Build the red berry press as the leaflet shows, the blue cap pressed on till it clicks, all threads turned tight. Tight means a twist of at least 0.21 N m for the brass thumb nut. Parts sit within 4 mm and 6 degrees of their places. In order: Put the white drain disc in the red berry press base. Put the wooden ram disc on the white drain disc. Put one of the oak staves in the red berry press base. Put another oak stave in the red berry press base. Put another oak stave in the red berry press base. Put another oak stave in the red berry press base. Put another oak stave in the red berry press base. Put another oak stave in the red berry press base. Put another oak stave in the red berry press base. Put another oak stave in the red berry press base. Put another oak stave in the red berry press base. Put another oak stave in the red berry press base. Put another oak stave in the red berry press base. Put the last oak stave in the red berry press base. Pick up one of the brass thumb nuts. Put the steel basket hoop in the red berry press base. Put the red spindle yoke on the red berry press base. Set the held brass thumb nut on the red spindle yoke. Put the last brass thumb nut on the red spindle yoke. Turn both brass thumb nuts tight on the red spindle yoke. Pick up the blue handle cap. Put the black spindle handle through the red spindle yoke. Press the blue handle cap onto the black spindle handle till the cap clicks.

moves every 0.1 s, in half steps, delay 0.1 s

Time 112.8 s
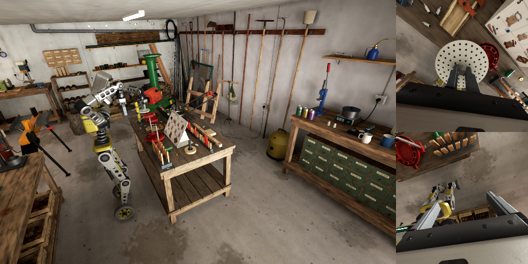C529 R348646605500600499542499409110e299613556 L338701751500600500584500446016e269639775

B500500528
R499500498 B500500521
B500500515
L502500499 B500500509
hold
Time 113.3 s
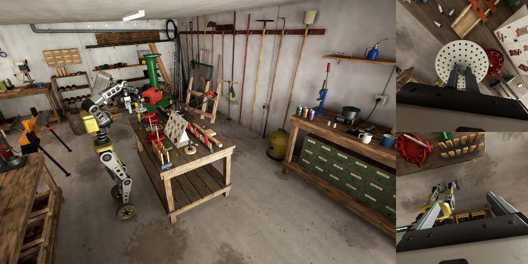C529 R352646614500600499551499414110e309613560 L328700759500600500589500455016e257638775

hold
hold
hold
L497518473
L496536446500502500500
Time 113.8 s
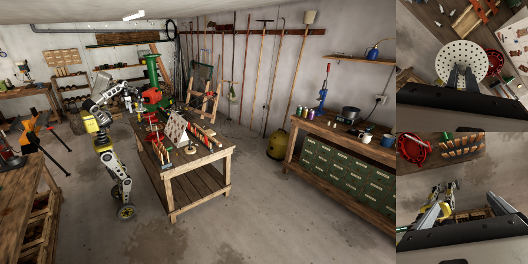C529 R352646614500600499551499414110e309613560 L328701759500600500589500455016e258638775

L495550425
L494558415500502500500
L495562413500502500500
L498562414498502501500e555506481
L507566417498504501500
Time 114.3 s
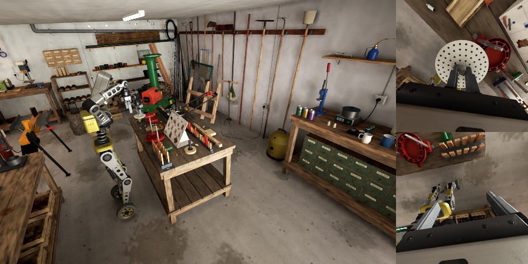C529 R352646614500600499551499414110e309613560 L326716737500600500589500454016e269641772

L520570423
L537574434500502500500
L554572447499502498500
L568570464499504498500
L577568478
